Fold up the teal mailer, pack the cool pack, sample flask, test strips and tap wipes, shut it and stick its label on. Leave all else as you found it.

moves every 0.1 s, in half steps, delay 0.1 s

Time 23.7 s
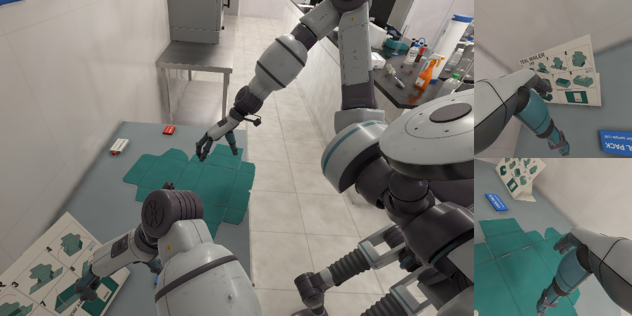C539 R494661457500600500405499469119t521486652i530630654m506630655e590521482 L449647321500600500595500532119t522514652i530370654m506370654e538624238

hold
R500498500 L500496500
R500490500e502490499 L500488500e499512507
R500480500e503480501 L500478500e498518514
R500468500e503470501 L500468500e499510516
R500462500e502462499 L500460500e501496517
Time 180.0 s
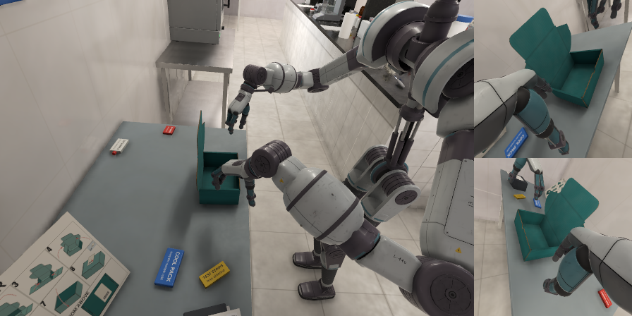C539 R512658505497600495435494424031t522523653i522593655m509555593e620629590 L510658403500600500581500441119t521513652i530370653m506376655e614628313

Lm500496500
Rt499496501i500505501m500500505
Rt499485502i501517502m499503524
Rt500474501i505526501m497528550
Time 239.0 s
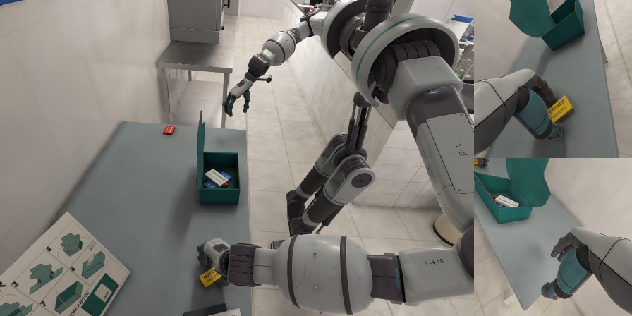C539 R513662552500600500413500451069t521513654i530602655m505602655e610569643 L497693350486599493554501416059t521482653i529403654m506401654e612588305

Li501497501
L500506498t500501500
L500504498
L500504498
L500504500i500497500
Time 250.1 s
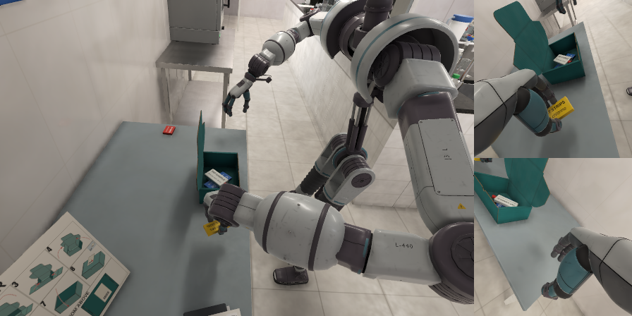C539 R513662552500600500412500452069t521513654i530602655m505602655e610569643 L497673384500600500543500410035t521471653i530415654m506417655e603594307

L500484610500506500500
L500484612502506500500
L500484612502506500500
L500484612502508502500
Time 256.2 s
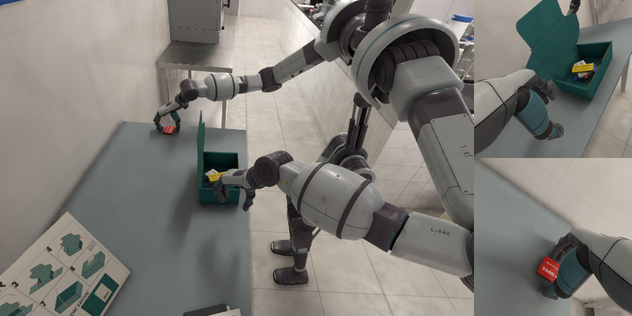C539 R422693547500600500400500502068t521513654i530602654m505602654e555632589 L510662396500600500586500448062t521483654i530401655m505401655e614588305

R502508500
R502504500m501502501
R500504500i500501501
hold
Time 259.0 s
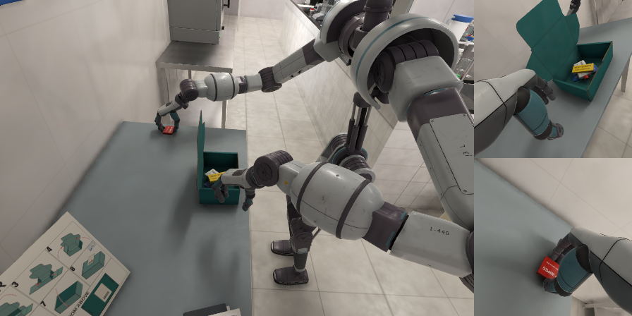C539 R422693547500600500400500502045t522525653i529591655m506590654e555632589 L510662396500600500586500448062t521483654i530401655m505401655e614588305

R502486500e496490508
R502466502e496484514
R498448502e494480514
R500448500e494484512
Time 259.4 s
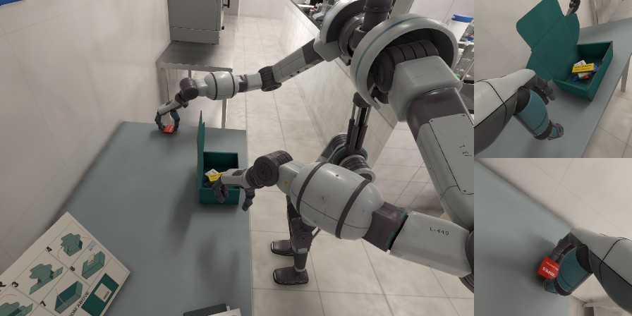C539 R422690547500600500400500502045t521525654i529590655m506589654e555631590 L510662396500600500586500448062t521483654i530401655m505401655e614588305

R500452500e494486512
R500456500e494488510
R498470500e496490506
R500488500
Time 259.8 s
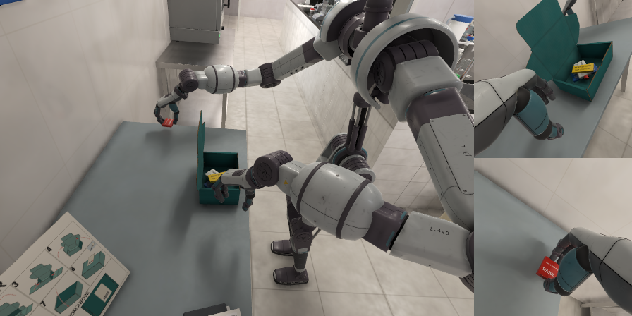C539 R422679547500600500400500502045t521525654i529590655m506589654e554628593 L510662396500600500586500448062t521483654i530401655m505401655e614588305

hold
hold
hold
hold
R500502500
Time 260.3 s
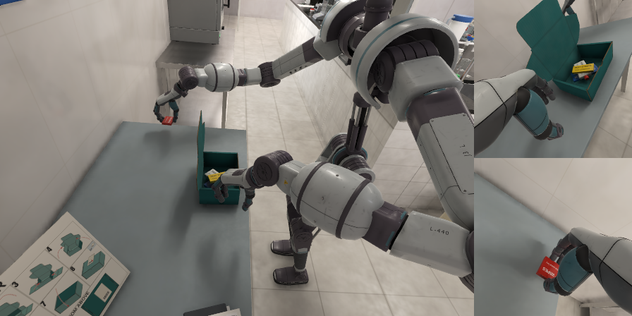C539 R422678547501600500400501502045t521525654i529590655m506589654e554627593 L510662396500600500586500448062t521483654i530401655m505401655e614588305

hold
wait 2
R524464485500498500500
R545426471500494500500t502512498
R559404463500490502500
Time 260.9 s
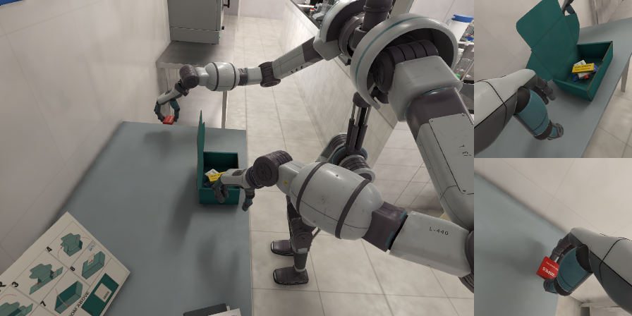C539 R425673545500600500400500501045t521525654i529590655m506589654e554627594 L510662396500600500586500448062t521483654i530401655m505401655e614588305

R563408463500488500500
R561410463500490498500
R557408463500490496500e503472528
R557408461500490496500e499470526
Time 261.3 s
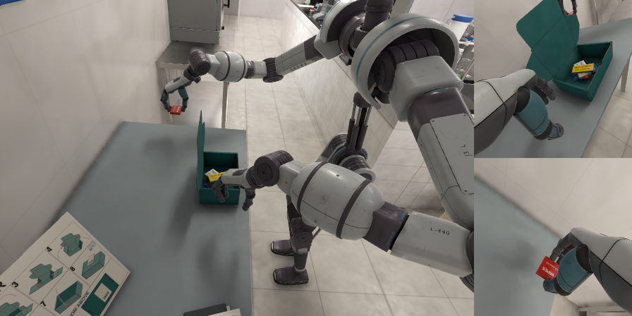C539 R438654537499600500400499494045t522525654i529590655m506589654e558623601 L510662396500600500586500448062t521483654i530401655m505401655e614588305

R559406463500490498500
R561406463498490498500
R561406463498490498500
R559406463500490498500
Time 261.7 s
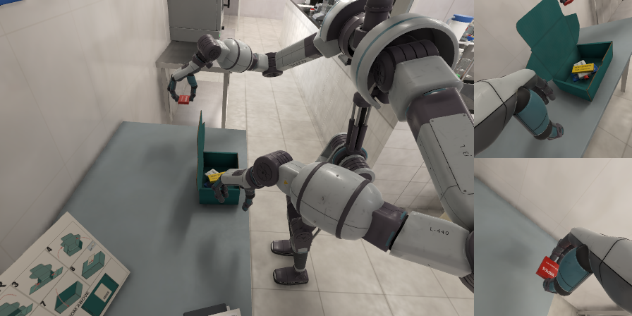C539 R450635530499600500401499487045t522525654i529590655m506589654e558618605 L510662396500600500586500448062t521483654i530401655m505401655e614588305

R557406463500490498500
R559408461500490496500
R561410459500488496500
R563418451500486498500
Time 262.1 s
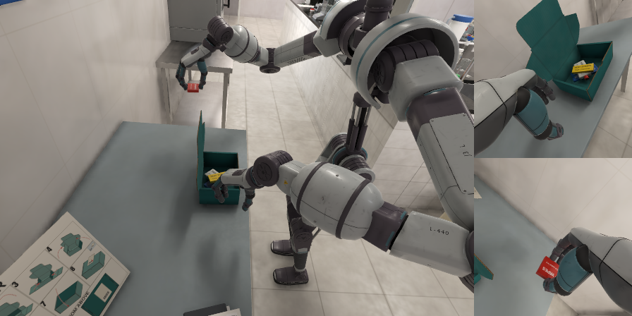C539 R462616522499600500402499480045t522525654i529590655m506589654e555613607 L510662396500600500586500448062t521483654i530401655m505401655e614588305

R565434443500484498500
R568460426500480498500
R570484414500476498500t500512498
R572498406500474498500
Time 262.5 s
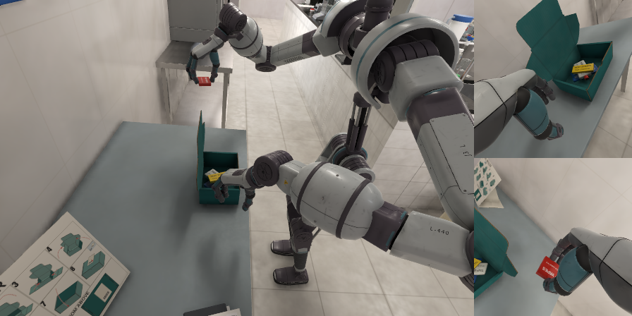C539 R476605509499600500405499468045t522525654i529590655m506589654e549610604 L510662396500600500586500448062t521483654i530401655m505401655e614588305

R572500406500474498500
R570498406498476498500
R568502406498476498500
R560518411500476498500
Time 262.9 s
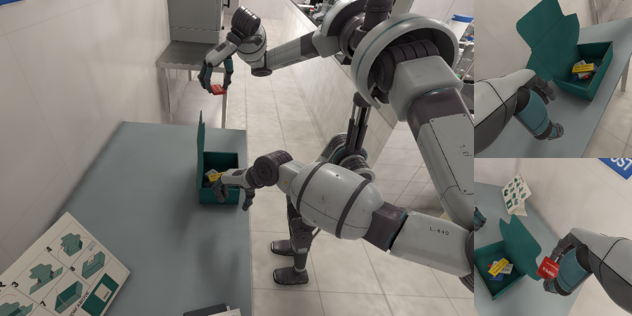C539 R491605490500600500412500452045t522525654i529590655m506589654e542614595 L510662396500600500586500448062t521483654i530401655m505401655e614588305

R548538417500476498500
R526568429498480498500
R507590442498484500500
R497604452498486500500e532544489 L500500502
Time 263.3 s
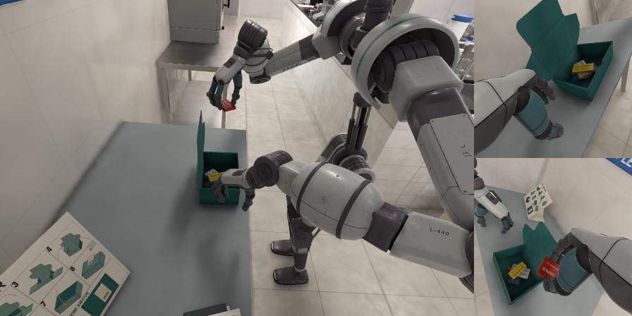C539 R499615473500600500421501439045t522525654i529590655m506589654e539620585 L510662396500600500586500448062t521483654i530401655m505401655e614588305

R495604452498486500500e532540489
R495606450498486500500
R495604450498486500500
R495606450498486500500
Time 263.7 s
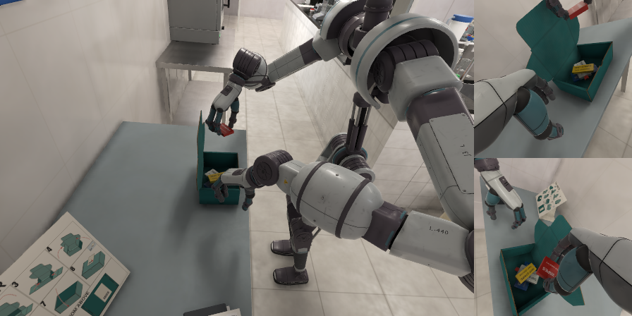C539 R498636463501600500428501431045t522525654i529590655m506589654e545629581 L510662397500600500586500448062t521483654i530401655m505401655e614588305

R495606450498486502500
R495608452500488502500
R493608458500488502500
R489606472
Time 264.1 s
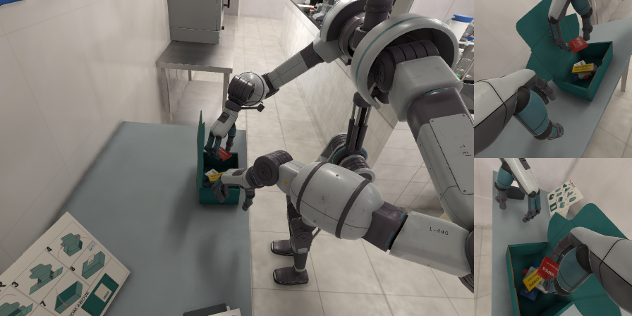C539 R497658453501600501435501424045t522525654i529590655m506589654e550637576 L510662397500600500586500448062t521483654i530401655m505401655e614588305

R486600488498496500500
R488582498
R490560502
R494542502
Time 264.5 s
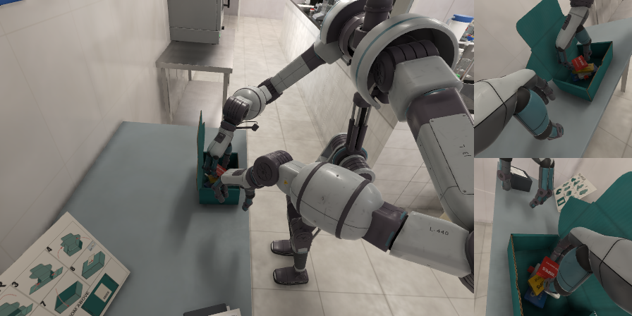C539 R495676450501600500437501422045t522525654i529590655m506589654e554642573 L510662396500600500586500448062t521483654i530401655m505401655e614588305

R496528502
R498514500
hold
R500502500
